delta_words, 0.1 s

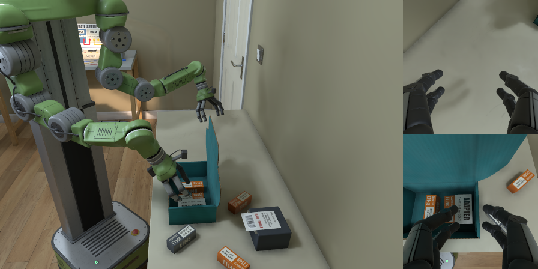R -50 661 764, 50 86 6, 11 1 -99, 44, tips 18 -30 146, 18 30 147, -18 30 147, -18 -30 147. L 66 699 1388, 33 86 -38, -76 -1 -66, 104, tips 18 61 147, 18 -60 147, -18 -60 146, -18 60 147. Base. Camera 1604, 1 50 86, 100 -2 0

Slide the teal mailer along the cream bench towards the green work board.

R right 4 down 24 near 15 tipaway 0 close 1t500500500i500500500m500500500r500500500 L right 0 open 1t500501500i500500500m500500500r500501500 B500500500
